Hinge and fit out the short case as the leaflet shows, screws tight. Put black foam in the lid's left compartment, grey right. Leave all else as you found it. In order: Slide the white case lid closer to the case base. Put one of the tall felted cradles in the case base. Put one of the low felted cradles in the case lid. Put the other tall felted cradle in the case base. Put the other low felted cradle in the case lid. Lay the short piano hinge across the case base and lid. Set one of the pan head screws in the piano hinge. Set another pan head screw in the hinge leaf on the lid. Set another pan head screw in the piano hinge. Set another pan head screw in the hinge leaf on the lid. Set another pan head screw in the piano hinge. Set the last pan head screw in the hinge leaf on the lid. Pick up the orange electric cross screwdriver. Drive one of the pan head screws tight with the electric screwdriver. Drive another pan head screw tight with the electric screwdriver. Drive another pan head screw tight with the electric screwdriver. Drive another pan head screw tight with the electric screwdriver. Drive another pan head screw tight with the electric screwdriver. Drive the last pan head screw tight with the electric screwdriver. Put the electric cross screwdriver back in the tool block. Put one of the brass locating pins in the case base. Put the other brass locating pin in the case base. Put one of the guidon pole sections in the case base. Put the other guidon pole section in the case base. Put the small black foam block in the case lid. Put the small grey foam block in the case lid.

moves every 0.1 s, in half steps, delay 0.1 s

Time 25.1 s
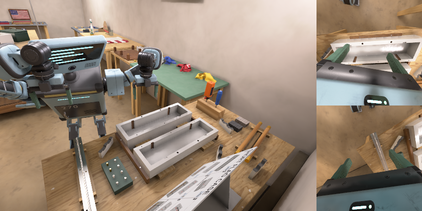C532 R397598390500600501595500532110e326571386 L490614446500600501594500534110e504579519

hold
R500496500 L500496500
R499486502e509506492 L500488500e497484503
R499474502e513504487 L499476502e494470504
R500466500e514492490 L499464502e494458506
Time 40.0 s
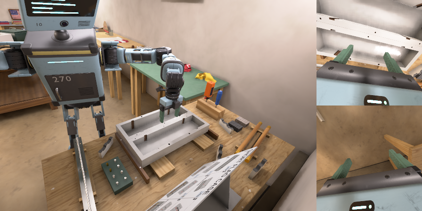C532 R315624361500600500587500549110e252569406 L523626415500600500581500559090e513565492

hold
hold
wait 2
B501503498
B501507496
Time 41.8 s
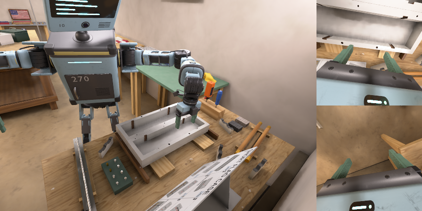C532 R332624371500600500592500540110e275569422 L546626402501600500587500550090e544565479

B507538481
B507538481
B507538482
B508538481
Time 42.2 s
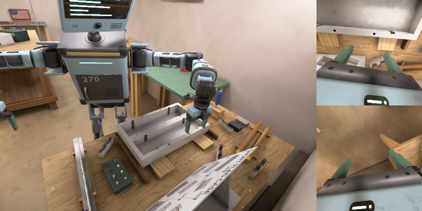C532 R342624375500600500594500534110e288569430 L557626394500600500589500545090e560565471

B508538481
B507538481
B507537482
B507536483
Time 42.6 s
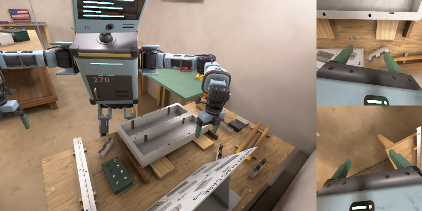C532 R352624379500600500596500529110e301569437 L568627386500600500592500540090e575565463

B507534483
B506532484
B506530485
B505528486
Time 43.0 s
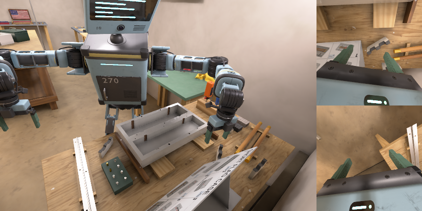C532 R361624382500600500597500524110e313569443 L577627378500600500594500535090e588565454

B505525488
B504523489
B504520490
B503517491
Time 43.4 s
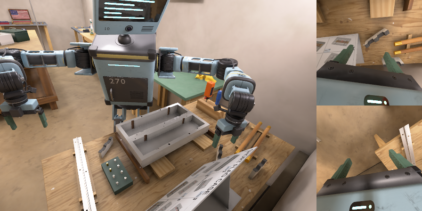C532 R368624384500600500598500521110e321569446 L583627372500600500595500532090e597565448

B502513493
B502510495
B501507497
B501504498
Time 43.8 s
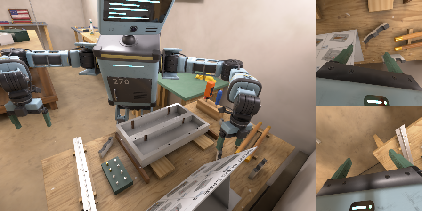C532 R370624385500600500598500519110e325569448 L586627369500600500595500530090e601565445

hold
hold
hold
hold
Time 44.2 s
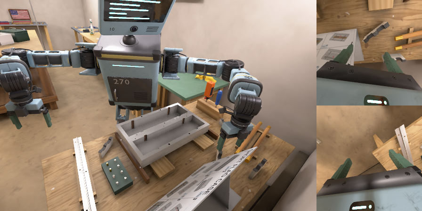C532 R370624385500600500598500519110e326569448 L586626369500600500595500530090e601565445

hold
L499506508500514500487
L497510516500528500475
L498512520500534500500
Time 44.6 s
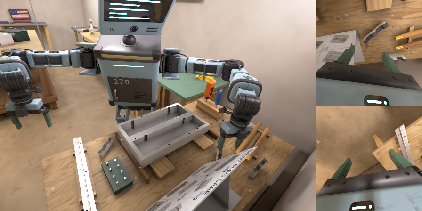C532 R371624385500600500598500519110e326569448 L585628371500600500598500520066e602566446

L498512520500534500486
L498512520500534500500
L496512520500534500488
L496514520500534500500
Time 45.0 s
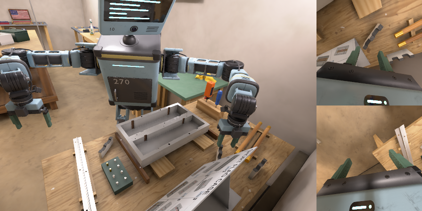C532 R371624385500600500598500519110e326569448 L585630375500600500600500494040e604568450

L498516520500534500500
L498518518500534500500
L498520514500532500500
L498526508500522500500
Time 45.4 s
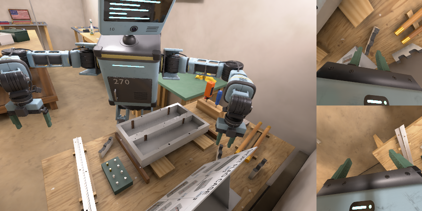C532 R371624385500600500598500519110e326569448 L584634379500600500595500469040e605570453

L499528502500510500500
L502520501500504500500e500498500
L500510500
hold
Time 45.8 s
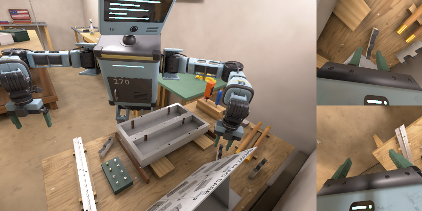C532 R371624385500600500598500519110e326569448 L584638379500600500593500464040e605570453

hold
hold
L506522500500502500496
L513544498500506500500
L511554499
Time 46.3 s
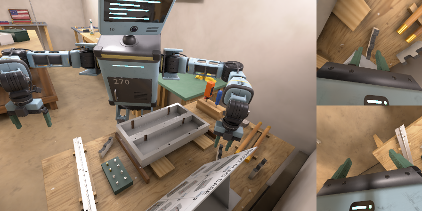C532 R370624385500600500598500519110e326569448 L585642379500600500593500463036e605571452

L504552499
L502538501
L500522500
L500510500
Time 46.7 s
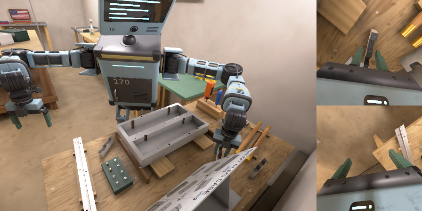C532 R371624385500600500598500519110e326569448 L586651379500600500592500461036e604574451

hold
hold
L500500500500500500464
hold
hold
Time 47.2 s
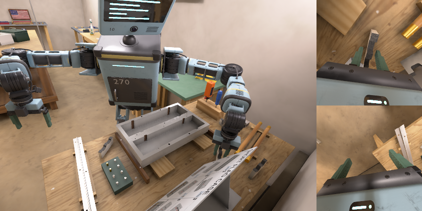C532 R371624385500600500598500519110e326569448 L586652379500600500592500461029e604574451

hold
hold
hold
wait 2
L496470501500496500500
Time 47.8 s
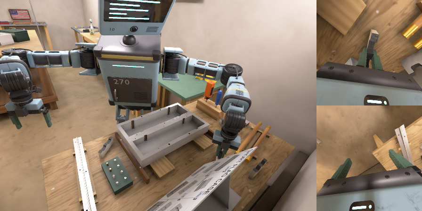C532 R371624385500600500598500519110e326569448 L586652379500600500592500461014e604574451

L486440504500490500500
L465426512500482500500e505476516
L441430521502476501500e502476507
L420442527502474501500e501480504
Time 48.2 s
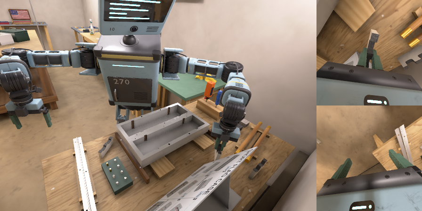C532 R371624385500600500598500519110e326569448 L579638382500600500596500473014e605569454

L407458533502474501500
L404466532500474500500
L400478535502474501500
L399482535501474503500
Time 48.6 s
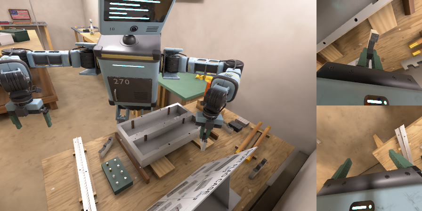C532 R371624385500600500598500519110e326569448 L558630389501600500600499493014e604567451

L397486534502474501500e481484460
L397488534500474500500e474480452
L399488535500474500500e468478448
L399488535501472503500e461478444
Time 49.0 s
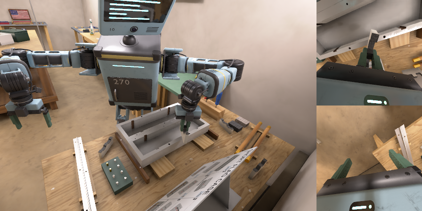C532 R371624385500600500598500519110e326569448 L535627397501600499599499512014e598563441

L399488535501472503500e452474439
L399488535502474501500
L397488532500474500500
L397490532500472500500
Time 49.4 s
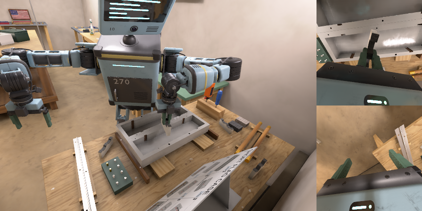C532 R371624385500600500598500519110e326569448 L513624405501600500595500532014e586558426

L399488535500472500500
L399490535499474502500e412476440
L401492533499474502500e408474447
L413504529502476501500e413484455
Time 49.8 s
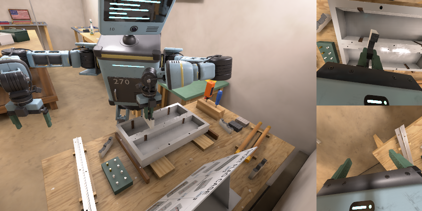C532 R371624385500600500598500519110e326569448 L490622413500600499586500550014e566552413

L432518522502480501500
L463532511499488502500
L489536503499494502500
L500524500
